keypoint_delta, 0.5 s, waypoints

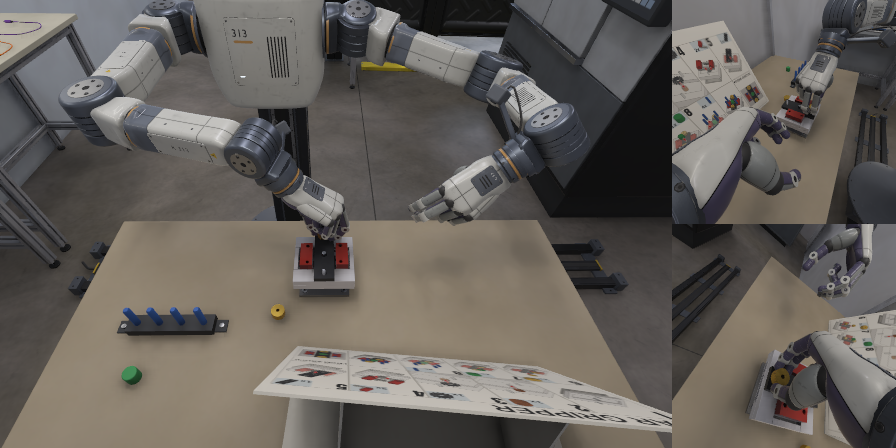R -18 511 443, 0 100 0, 99 0 -12, 17, tips 15 31 124, 24 62 125, 6 63 125, -9 40 60, -21 40 54. L 173 439 453, -41 82 40, 69 0 72, 47, tips 15 -16 124, 23 -78 125, 6 -78 125, -10 -40 66, -21 -39 60. Camera 607, 1 74 67, 100 -1 0

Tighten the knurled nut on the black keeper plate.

R500499499526500515477500486t502529488i498488496m500488495r500501497l500501497 L500500500504500503498500496t500500500i500499500r500500499l500500500
